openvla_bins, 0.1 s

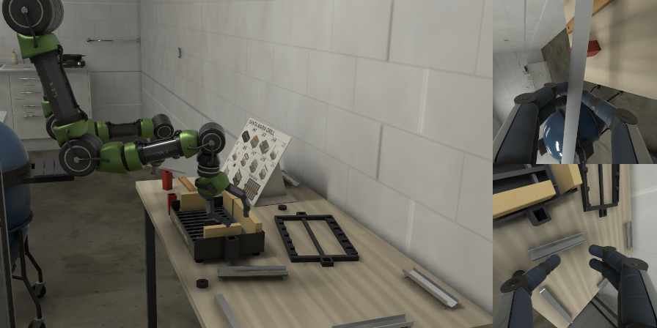R -29 145 1553, 54 79 29, 84 -53 -14, 42, tips 0 -30 145, 12 29 146, -12 29 146. L -359 -2 2198, -22 29 93, -10 94 -32, 13, tips 0 15 144, 12 -15 146, -12 -15 146. Base. Camera 728, 2 -96 -26

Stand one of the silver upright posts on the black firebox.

130 129 121 130 140 131 85 128 128 128 128 128 128 128 128 128 129 128 126 131 136 138 0 128 128 128 128 128 128 128 128 128 128 128 128
